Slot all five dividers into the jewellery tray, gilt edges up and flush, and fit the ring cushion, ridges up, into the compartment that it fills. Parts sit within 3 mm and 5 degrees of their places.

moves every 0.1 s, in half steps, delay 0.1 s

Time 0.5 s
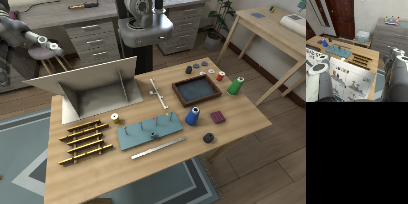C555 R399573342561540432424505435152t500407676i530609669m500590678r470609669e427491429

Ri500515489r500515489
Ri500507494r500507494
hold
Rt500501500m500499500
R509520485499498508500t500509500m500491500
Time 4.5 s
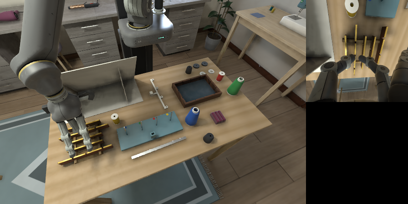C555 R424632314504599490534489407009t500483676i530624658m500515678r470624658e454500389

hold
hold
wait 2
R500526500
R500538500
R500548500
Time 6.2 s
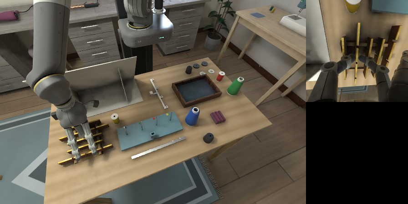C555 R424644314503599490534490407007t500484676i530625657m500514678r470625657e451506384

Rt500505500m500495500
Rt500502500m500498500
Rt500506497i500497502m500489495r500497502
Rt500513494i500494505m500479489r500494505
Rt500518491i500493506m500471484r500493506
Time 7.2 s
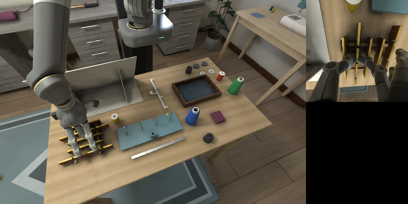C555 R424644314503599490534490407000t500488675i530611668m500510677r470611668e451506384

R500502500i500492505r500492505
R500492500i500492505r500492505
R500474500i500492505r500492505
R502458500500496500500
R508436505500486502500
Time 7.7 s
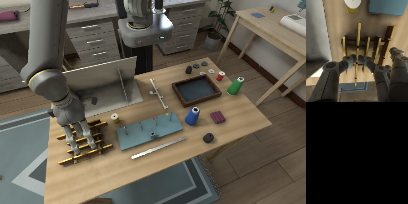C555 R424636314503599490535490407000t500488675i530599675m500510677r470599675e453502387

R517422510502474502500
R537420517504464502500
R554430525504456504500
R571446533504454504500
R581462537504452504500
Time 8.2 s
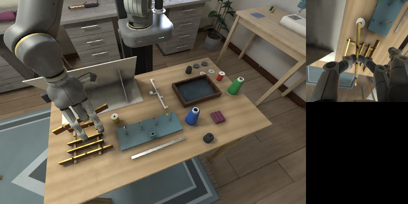C555 R436613320503600492565492425000t500488675i530598676m500510677r470598676e461488401

R585478540504450504500
R587488542504448504500
R587496542504448502500
R587500542504448502500
R583506540504448502500
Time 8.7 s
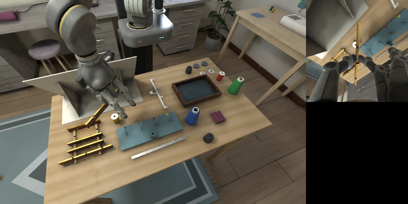C555 R459606331501600495594497465000t500488675i530598676m500510677r470598676e469480414

R583510540504448502500
R583512540506448503500
R581514537506448501500
R579514537504448500500
R577514539504446500500
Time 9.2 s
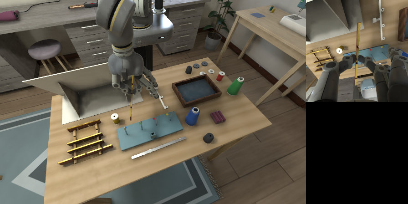C555 R482605342501600499599500515000t500488675i530598676m500510677r470598676e475477420

R579512539504446500500
R581512537504448500500
R579512535504448498500
R579514537504448498500
R579514539504448498500
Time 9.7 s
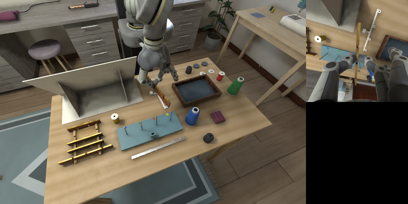C555 R504605352500600503578499562000t500488675i530598676m500510677r470598676e480476424

R581514539504448498500
R583516540504448498500
R583518540506448499500
R583520540506448497500
R585524540504448496500
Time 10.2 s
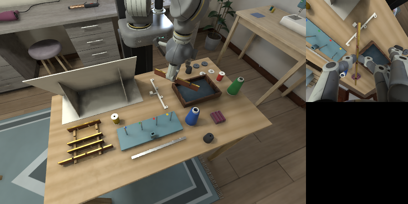C555 R527606363498600507538495592000t500488675i530598676m500510677r470598676e484477422

R585532542504450496500
R585540540504452496500
R583554538505452494500
R577566537505454494500
R565580532505458494500
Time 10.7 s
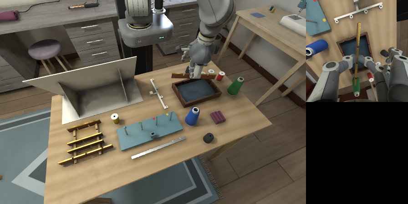C555 R550616374497599510491490599000t500488675i530598676m500510677r470598676e492482409

R550590525503462494500
R529588515502470496500
R512574505502478496500
R502552500500488498500
R500532500
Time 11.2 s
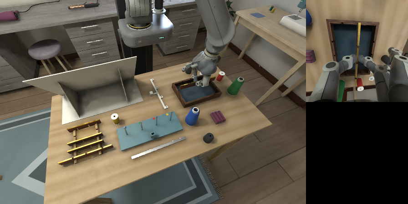C555 R558633378497599512466488593000t500488675i530598676m500510677r470598676e499493395

R500520502
hold
hold
hold
R500512500
hold
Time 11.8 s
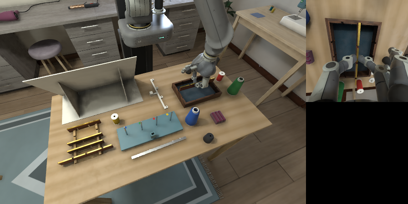C555 R558634378497599511466488593000t500488675i530598676m500510677r470598676e499493395

hold
R498514504500500498500
R495516508500500496500
R493518509500500496500
R493518509500498496500
R497518506
R500518502
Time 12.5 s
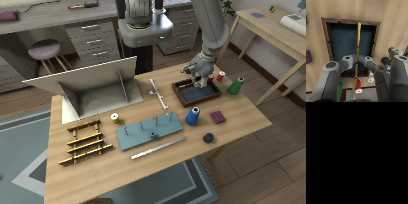C555 R557635380500599511465489593000t500488675i530598676m500510677r470598676e498492395

R500518500502500498500
R498518500
hold
R500514498
R500514500
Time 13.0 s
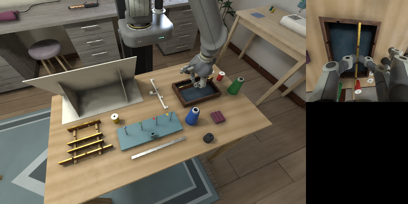C555 R557636380501599512465489593000t500488675i530598676m500510677r470598676e497493394

R498514502500502498500
hold
R500514498500500500500
R498516498
R496516498500500502500
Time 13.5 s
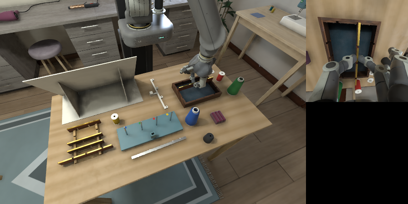C555 R556637380501599513465489593000t500488675i530598676m500510677r470598676e497493393

R496516498498500504500
R500516498
R502516502500500502500
R500514504500498502500
R502516502
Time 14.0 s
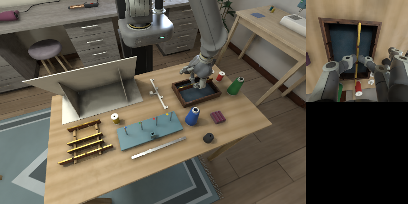C555 R556638380499599512465489593000t500488675i530598676m500510677r470598676e499493394

R502518500500500502500
hold
hold
hold
R500520500
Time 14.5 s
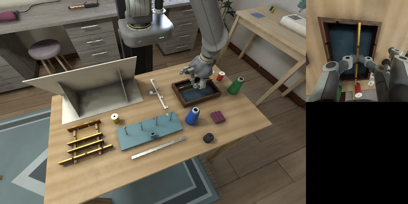C555 R556638380498599512465488593000t500488675i530598676m500510677r470598676e500494393

R500528500
R500534500
R500536500
R500532500
R500526500
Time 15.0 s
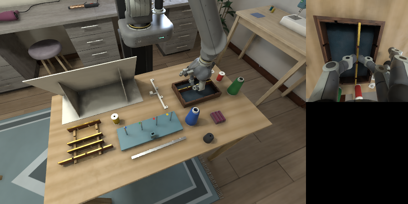C555 R556643380498599512465488593000t500488675i530598676m500510677r470598676e502497390

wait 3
Rt500509496m500486494
Rt500499500m500499500
Rt500498500m500501500
Rt500497500m500502500
R500514500t500497500m500503500
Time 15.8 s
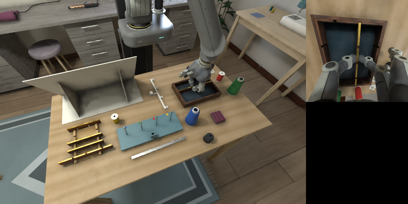C555 R556644380498599512465488593003t500486675i530598676m500512678r470598676e502497390

Rt500497500m500503500
Rt500497500
Ri500512493m500502500r500512493
Rt500498500i500519488m500502500r500515491
Rt500498500i500519487r500516490
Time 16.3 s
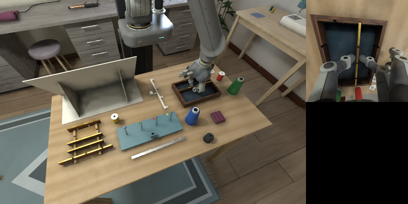C555 R556644380498599512465488593010t500483675i530607671m500516678r470606671e502497390

R500508500i500516488r500513490
R500500500i500510492r500511491
R500486500498502500500i500507494r500509492
R498470500498506500500r500507495
R494452497498514502500
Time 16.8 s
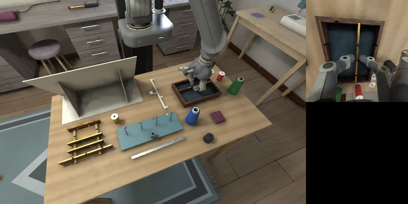C555 R556638380498599510467490594012t500481675i530624658m500517678r470623658e500493394

R489434493496524502500
R477424484494532499500
R462424475494538499500
R449434463494542499500
R440448454494544499500
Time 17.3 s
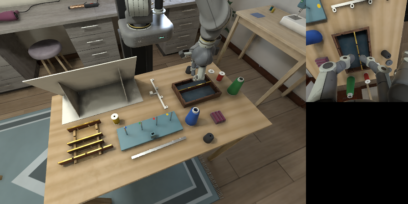C555 R548615374501600504498496600012t500481675i530624657m500517678r470624657e490480414

R432462450494546499500
R426474447492546499500
R424486447492546497500
R424494447492548497500
R427500445490548497500
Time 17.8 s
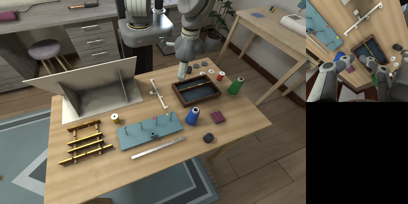C555 R528605360504600496542502591012t500481675i530624657m500517678r470624657e484475426

R429506445490548497500
R426510447490550495500
R426512447488550495500
R428512449488548495500
R430512450488548495500
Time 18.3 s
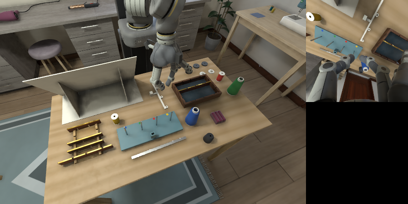C555 R508604345505599485579506560012t500481675i530624657m500517678r470624657e480475428

R430512450489550493500
R430514450489550493500
R430514450489548493500
R430514450489548491500
R430512448491548491500
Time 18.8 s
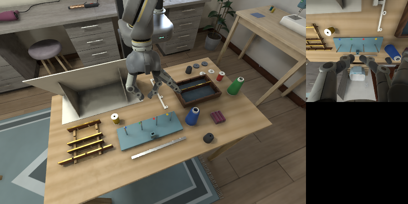C555 R488604330502596473599502516012t500481675i530624657m500517678r470624657e477476424

R428512447491548489500
R428514447493548489500
R428514447495548490500
R429516445495548490500
R427520445499548488500
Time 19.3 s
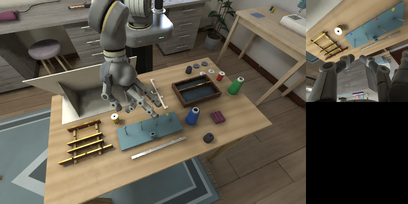C555 R468604315498595468595491470012t500481675i530624657m500517678r470624657e473479415

R425522445505546488500
R425528443509544487500
R427536443511544487500
R427544443513544487500
R431556446513542487500
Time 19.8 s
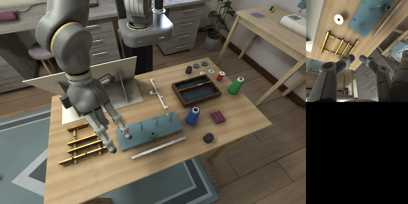C555 R447610300499598478571486431012t500481675i530624657m500517678r470624657e465491397

R436570450513540489500
R445584459513538489500
R459596468511536491500
R474594480507530493500
R487580489502522496500
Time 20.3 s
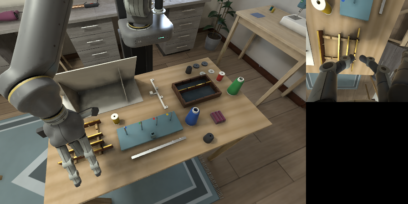C555 R434631290504600491539490408012t500481675i530624657m500517678r470624657e458511377

R496558498500514498500
R500538500500506500500
R500524500
R500518500
hold
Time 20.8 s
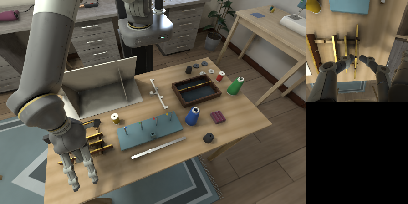C555 R433637290504600491534490407012t500481675i530624657m500517678r470624657e457516374

hold
hold
R500524500t500501500m500498499
R500536500t500505499i500497503m500491497r500497503
R500542500498500500500t500501500i500500501m500497499r500500499
R500540502t500506498i500496504m500491497r500496503
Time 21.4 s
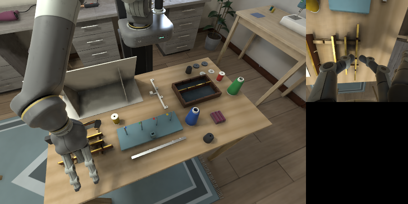C555 R433640289504600491535490407006t500483675i530624658m500512676r470624658e457517373

R500534502t500501500i500501499m500500501r500501499
R500526500t500499501m500504502r500505496
R500520500m500506503r500508493
Rt500498501i500503497r500504496
Rm500502500
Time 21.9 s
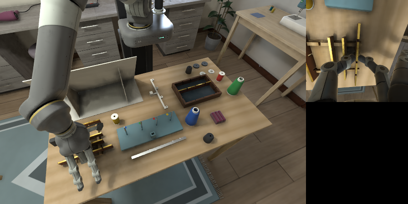C555 R433644290504599490535489407007t500484675i530622659m500515678r470625657e456519372

Rt500498501i500503497
Rt500501501i500503497m500496500
Rt500504501i500503497m500495500
hold
Rt500505500m500494500
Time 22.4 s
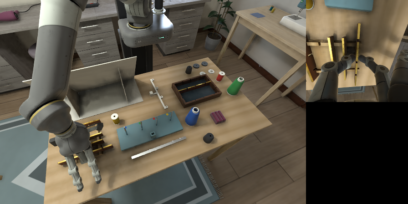C555 R433644290504599490535490407004t500485676i530621660m500512678r470625657e456519372

Rt500503499m500496499
Rt500509495i500501499m500485493r500495504
Rt500516492i500497502m500475487r500493506
Rt500518490i500493505m500472484r500493506
Rt500519491i500493506m500472485r500492506
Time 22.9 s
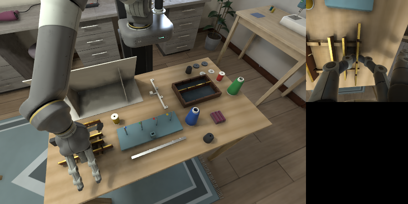C555 R433644290504599490535489407000t500488676i530617664m500510678r470620661e456519372

Rt500518491i500495503r500492506
Ri500498501r500492506
Ri500497502r500492505
Ri500493504r500492505
R500512500r500492505
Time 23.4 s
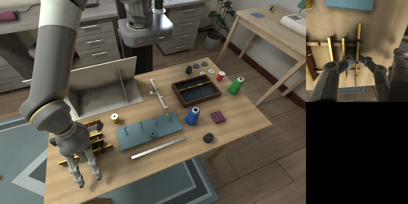C555 R433644290504599490535489407000t500488675i530609670m500510678r470608669e456519372

R500504500i500496502r500492505
R500494500i500496502r500491504
R500480500i500496502r500494503
R500464500
R502440502i500496502r500497501
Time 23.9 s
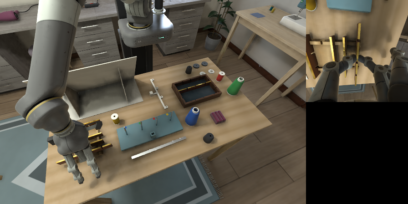C555 R433639290504599490535489407000t500488675i530600674m500510678r470597675e457515375

R507422509
R522414522
R539418538
R557444555
R576478573
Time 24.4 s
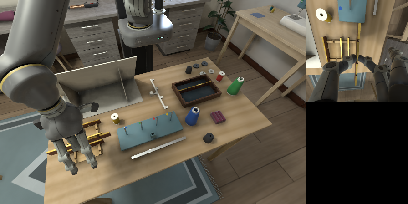C555 R439614296503599489535489407000t500488675i530597676m500510678r470594676e464498388

R588502576
R594510571
R598512567500500500500
R601514563
R603514561
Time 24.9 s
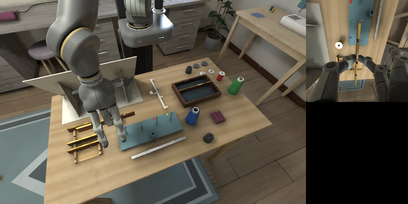C555 R465611315503599488535488407000t500488675i530597676m500510678r470594676e476485403

R603514559
R603512557
R605512556
R606514554
R606514554500500498500
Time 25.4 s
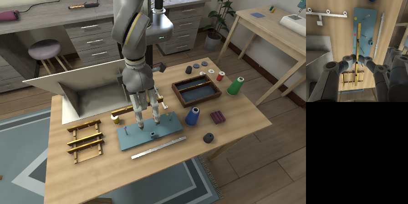C555 R494612331503599489534488407000t500488675i530597676m500510678r470594676e486479414

R606512554
R603512555500500500500
R604512553
R605514556
R605514556
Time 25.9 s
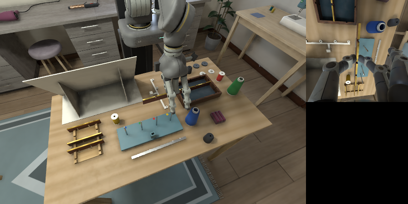C555 R523612346503599488534488407000t500488675i530597676m500510678r470594676e494477422

R603512555
R603512557
R601514557
R599528557
R593544555
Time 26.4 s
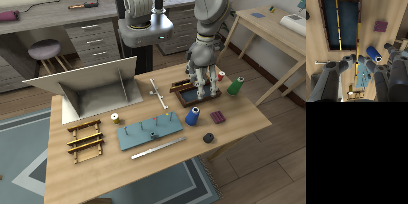C555 R552612362503599488534488407000t500488675i530597676m500510678r470594676e503478424

R570572544
R546594528498500498500
R523594514
R507580507
R500556502
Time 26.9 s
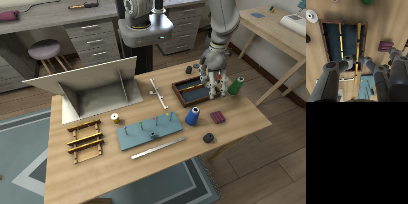C555 R567630371503599488534487407000t500488675i530597676m500510678r470594676e518486417

R498536498
R498522498
hold
hold
hold
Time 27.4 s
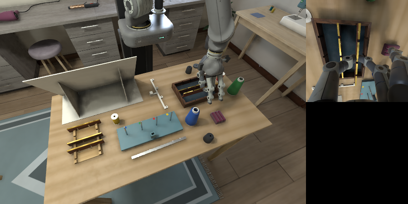C555 R566635371504599487534487407000t500488675i530597676m500510678r470594676e519487416

hold
R500518502498498502500
R498522504496498504500
R500522504
R500520502498500504500
hold
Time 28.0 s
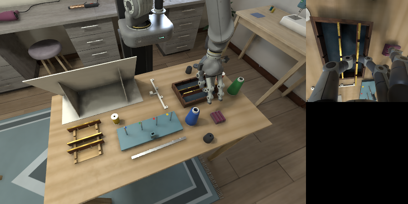C555 R566636371502599485535486407000t500488675i530597676m500510678r470594676e522488417

R502514500500502502500t500517492i500498500m500471484
R500514500500500500500
R500514502500498500500
hold
R500514500
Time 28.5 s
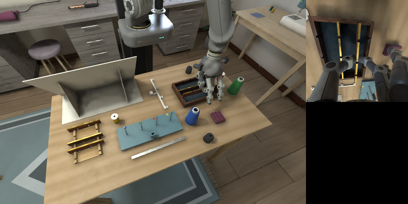C555 R566637371501599485535486408000t500488675i530595676m500510678r470594676e523488417

R502516498
R504516500500500498500
R502516500500500496500
R500516500502500496500
hold
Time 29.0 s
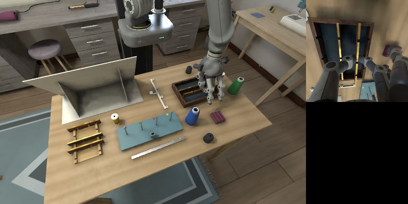C555 R567638371502599485535485408000t500488675i530595676m500510678r470594676e522489416

R498516502500502498500
R498516502500502498500
R498516498500500498500
R498516498
hold
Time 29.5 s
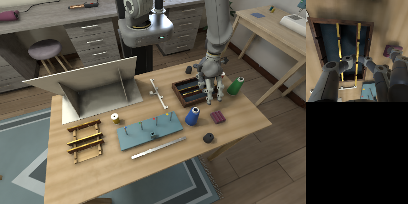C555 R567638371504599486534486407000t500488675i530595676m500510678r470594676e522489415

hold
hold
R500518500
R500524500
R500528500
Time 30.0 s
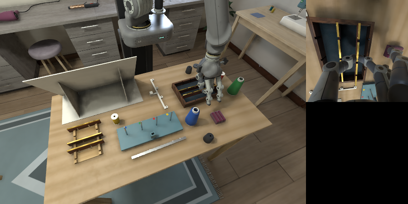C555 R567640371504599486534486407000t500488675i530595676m500510678r470594676e523490415

R500528500
R500528500
R500528500
R500526500
R500524500
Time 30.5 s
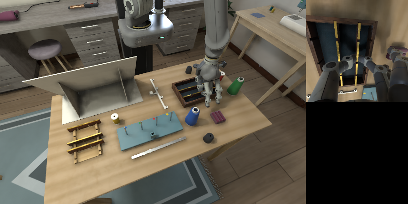C555 R567644371504599486534486407000t500488675i530595676m500510678r470594676e525492413

hold
hold
hold
Rt500509496m500485493
Rt500499500m500499500
Rt500498500m500501500
